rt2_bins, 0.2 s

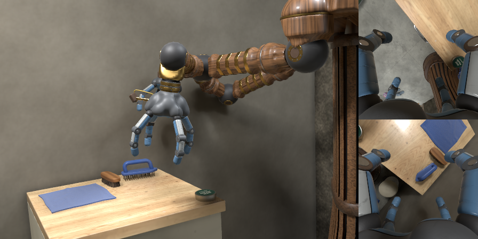R 683 -31 289, 24 33 -91, 71 -70 -7, 162, tips 0 -93 179, 89 0 179, 0 89 179, -89 0 179. L 510 429 234, 19 1 -98, 74 -66 14, 162, tips 0 93 179, 88 0 179, 0 -88 179, -88 0 179. Camera 116 1512 476, 29 -95 -13, -96 -29 -6

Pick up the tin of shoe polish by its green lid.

0 126 131 126 130 119 153 64 128 132 128 122 128 128 128 122 128 134 128 128 121 102 118 127 123 129 66 128 123 128 122 128 128 128 134 128 134 128 128
